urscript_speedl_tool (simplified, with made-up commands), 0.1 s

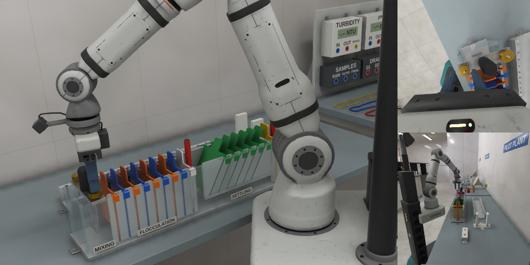R -259 435 909, 0 100 1, -31 -1 95, 38. Base. Camera 1422, -2 35 94, 100 7 0

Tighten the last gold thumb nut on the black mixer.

speedl(in_tool([-0.019, -0.088, -0.202, 0.00, 0.01, -0.09]), a=5)
rq_move(116)
set_base([0.000, 0.000, 0.00])
